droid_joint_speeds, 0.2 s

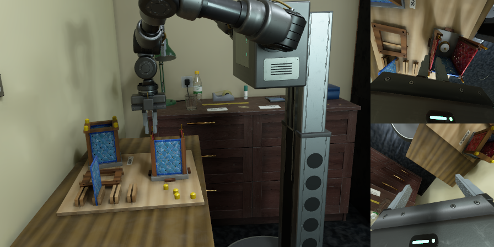R joints 135 27 -116 113 -71 35 -142, 466 -203 396, 0 0 -100, 71 71 0, 110. L joints 110 19 -126 112 -56 7 -90, 479 165 174, 0 -1 -100, -100 0 0, 16. Torso joints 790. Base. Camera 414 1244 488, -5 -96 -27, -100 6 -5

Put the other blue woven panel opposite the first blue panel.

[0.00, -0.01, 0.00, -0.02, 0.00, 0.01, -0.01, 0.00, 0.15, 0.21, -0.03, -0.33, -0.11, 0.32, -0.50, 0.82, -0.004, 0.000, 0.000, 0.00]
